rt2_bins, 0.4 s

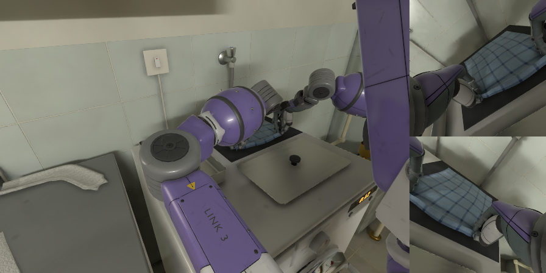R 592 -277 17, 0 0 -100, 100 -6 0, 4, tips 15 41 122, 21 55 125, 4 65 124, -12 57 122. L 600 -87 18, 0 0 -100, -100 4 0, 0, tips 15 -42 123, 21 -55 125, 4 -60 124, -12 -53 122. Base. Camera 161 283 376, 77 -42 -49, -50 -86 -5

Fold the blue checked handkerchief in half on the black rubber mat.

0 131 128 144 127 123 132 255 127 127 129 128 129 129 128 129 129 128 127 128 131 128 142 128 124 128 255 128 128 128 128 128 128 128 128 128 128 128 128 128 128 128
